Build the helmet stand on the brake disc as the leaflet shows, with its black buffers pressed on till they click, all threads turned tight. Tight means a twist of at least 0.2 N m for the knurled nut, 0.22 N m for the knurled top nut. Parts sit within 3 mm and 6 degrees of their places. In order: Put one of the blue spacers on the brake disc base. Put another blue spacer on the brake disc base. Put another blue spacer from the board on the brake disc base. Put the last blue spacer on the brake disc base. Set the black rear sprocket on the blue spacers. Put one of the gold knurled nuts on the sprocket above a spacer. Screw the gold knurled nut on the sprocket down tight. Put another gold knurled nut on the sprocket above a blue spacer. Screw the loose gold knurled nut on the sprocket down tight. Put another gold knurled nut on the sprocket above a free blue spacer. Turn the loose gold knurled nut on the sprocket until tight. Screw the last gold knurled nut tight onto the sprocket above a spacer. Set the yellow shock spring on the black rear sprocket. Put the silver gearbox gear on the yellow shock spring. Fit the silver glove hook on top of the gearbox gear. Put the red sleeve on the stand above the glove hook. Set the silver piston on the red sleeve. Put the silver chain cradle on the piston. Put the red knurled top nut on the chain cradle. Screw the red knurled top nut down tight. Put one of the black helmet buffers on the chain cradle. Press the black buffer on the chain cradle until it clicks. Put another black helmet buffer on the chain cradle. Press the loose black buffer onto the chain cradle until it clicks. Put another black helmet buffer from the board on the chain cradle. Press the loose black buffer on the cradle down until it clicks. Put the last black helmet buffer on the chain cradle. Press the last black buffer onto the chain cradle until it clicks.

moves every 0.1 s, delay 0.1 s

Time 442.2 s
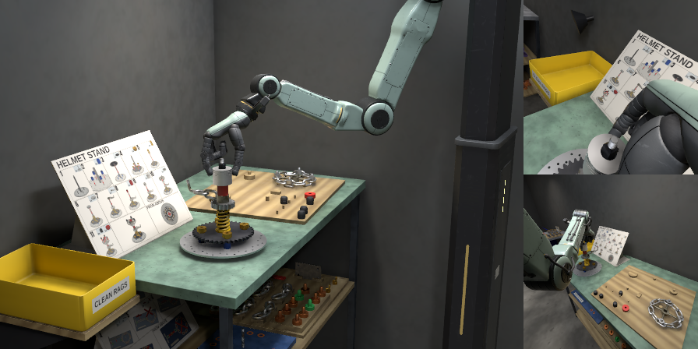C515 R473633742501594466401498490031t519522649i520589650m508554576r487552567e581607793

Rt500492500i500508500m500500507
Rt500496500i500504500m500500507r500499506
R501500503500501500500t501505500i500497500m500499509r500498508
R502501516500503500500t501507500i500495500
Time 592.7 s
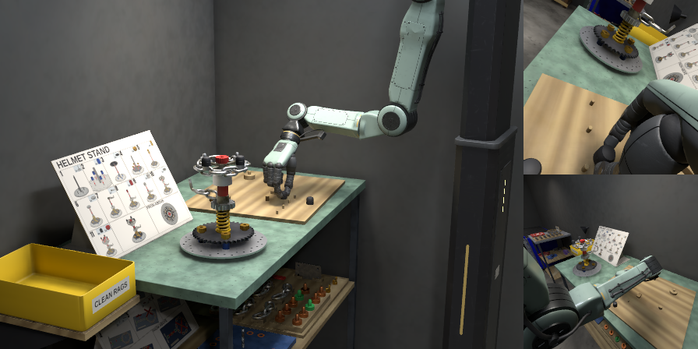C515 R516673827503600491436495423007t519538648i521575650m508552587r487549576e603613814

R474466468m500500496r500500497
R472468466m500500496r500500497
R473469465t502514496m500500496r500501497
R474469465
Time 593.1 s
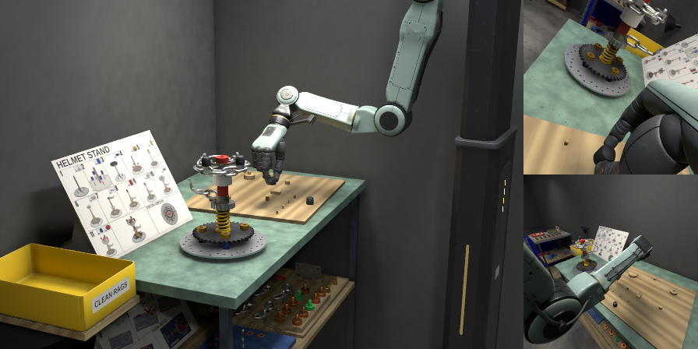C515 R506658814504600492436496423006t519538648i521575650m508552582r487549573e598612813

R475469465499500500500m500500496r500501497
R474468465
R474468465
R474468466499500500500m500501498r500501498
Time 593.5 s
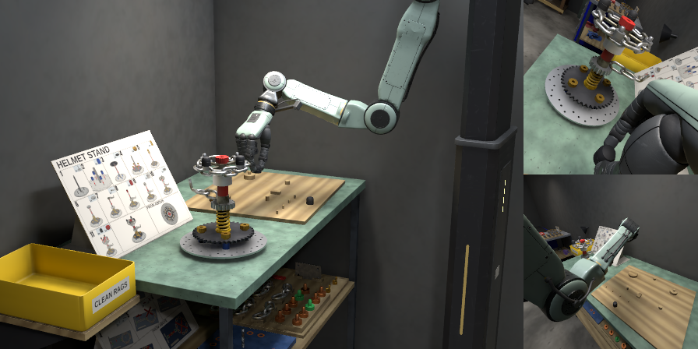C515 R495644799504600491436496423006t519538648i521575650m508553577r487550569e589610811

R474468465
R473469465
R473471464499500501500
R473472463
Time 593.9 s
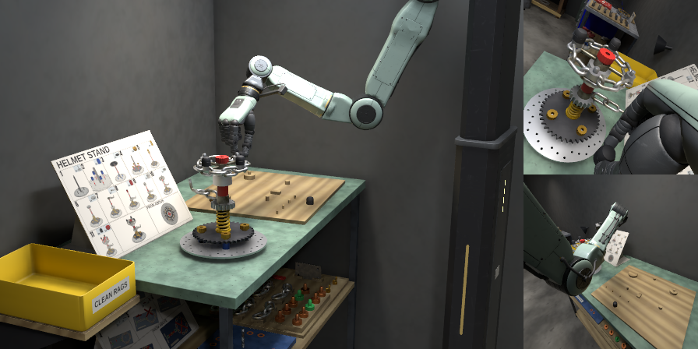C515 R483630783505599491436496423007t519538648i521575650m508553576r487551567e576605808

R473473462
R472475462
R472477460
R473481460500500501500
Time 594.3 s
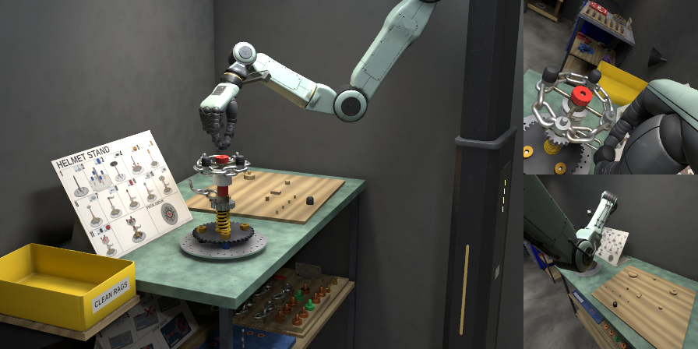C515 R471618767504599491436496423007t519538648i521575650m508554575r487551567e562598802

R479493466
R485503476
R493505488
R498502497
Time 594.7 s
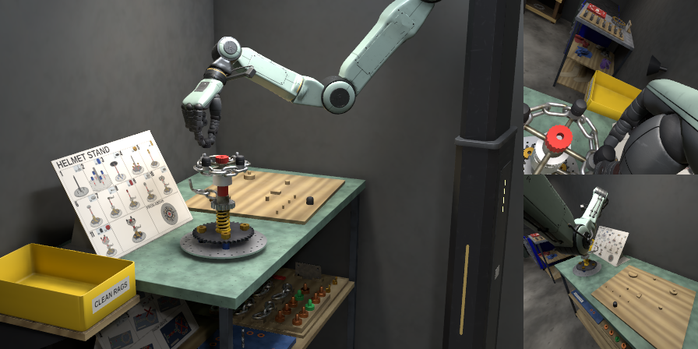C515 R461615752504600491437496423007t519538648i521575650m508554575r487551567e553591795

hold
hold
hold
hold
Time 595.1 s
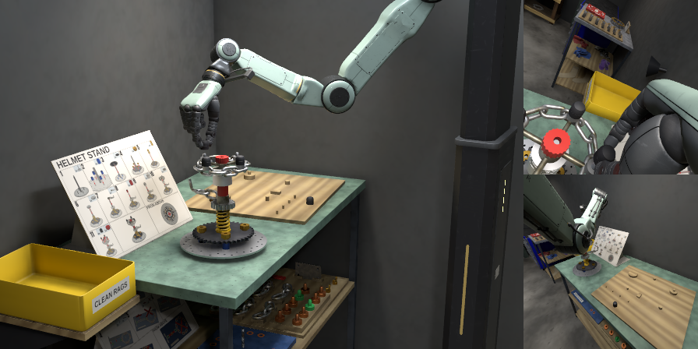C515 R461615751504599491436495423007t519538648i521575650m508554575r487551567e553591795

R500505501
R500510501t502511497i501489497r500501500
R500512501t501504499i501496499
R500511500t500499500i500501500r500499500
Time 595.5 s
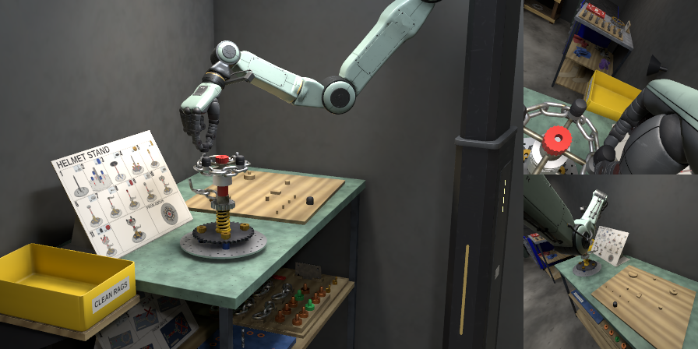C515 R461618751504599491436495423007t519538648i521575650m508554575r487551567e554591795

R500507500r500499500
R500501500t500499500
R500493500t500499500i500501500
R500488500t500497500i500503500
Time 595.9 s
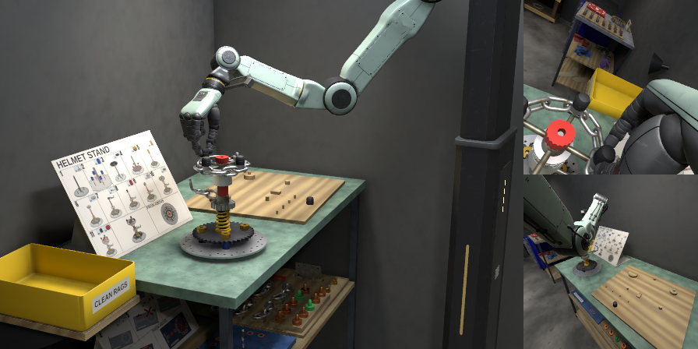C515 R461621751504599491436495423010t519536649i521577650m508554575r487551567e555592795

R500491500
R500496500t500497500i500501500m500499503r500499502
Rm500499507r500499506
Rm500499510r500500508
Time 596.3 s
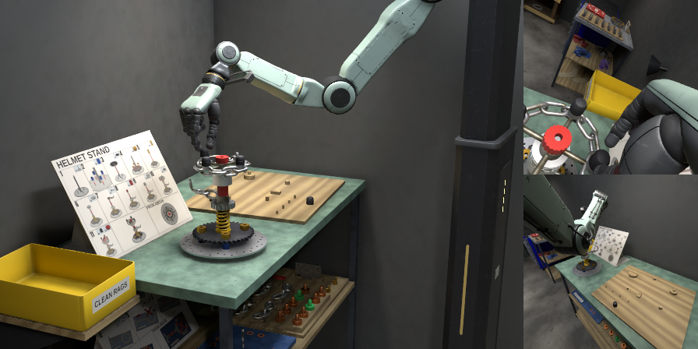C515 R461617751504600491436495423014t519534649i521580650m508553576r487550568e554591795

R501499500t501502500i500498500m500500511r500499510
R501495500500500503500t500505500i500495500
R501492499500500506500i500495500
R501494499t500504500i500495500
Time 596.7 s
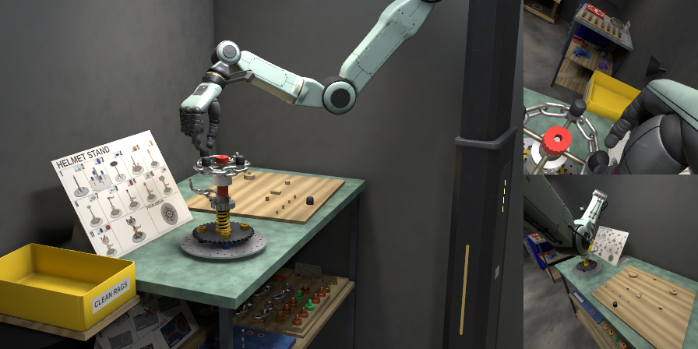C515 R461616751502600491437494423011t519535649i521578650m508552588r487549579e554592795

R501498500t500504500i500495500
Rt500504500i500495500
Rt500504500i501495500
Rt500504500i501494500
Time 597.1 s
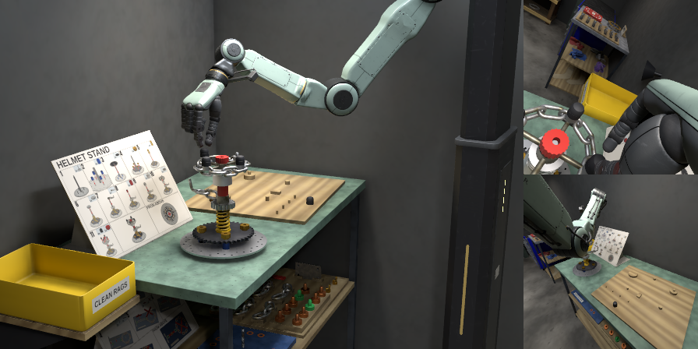C515 R461615751498600491437492423003t519540649i521571650m508552589r487549579e556593795

Rt500504500i501494500
R501502500500500501500t500504500i501494500
R500506500t500504500
R500509500t500504500
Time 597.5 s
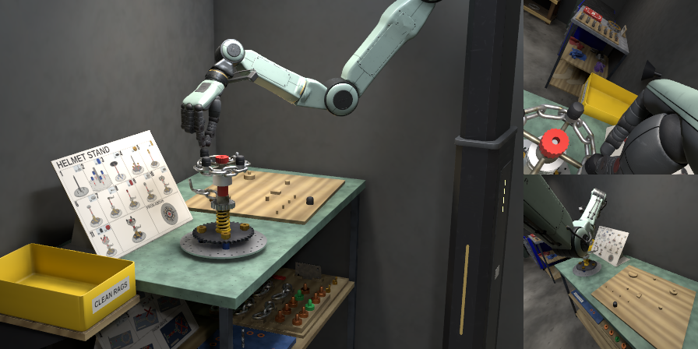C515 R461615751498600491437491423000t519545649i522565651m508552589r487549579e556593795

R500509500t500505500
R500512500t501508497i501491497m500500499
R500515500t502523491i504475490m500500497r500500497
R499517500t505536482i508462480m500500496r500500496
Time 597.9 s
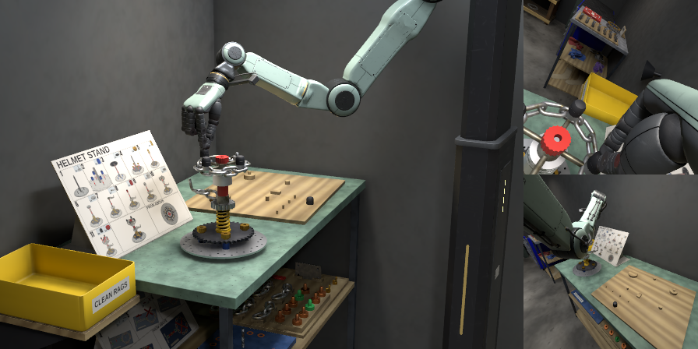C515 R461617751497599490437490423000t519548649i522564651m508552589r487549579e557593795

R499518500t506539480i509459476m500500496
Rt505535483i507464481m500500496r500500497
Rt504530486i506469484m500500496r500500497
Rt503526489i505474487m500500496r500500497
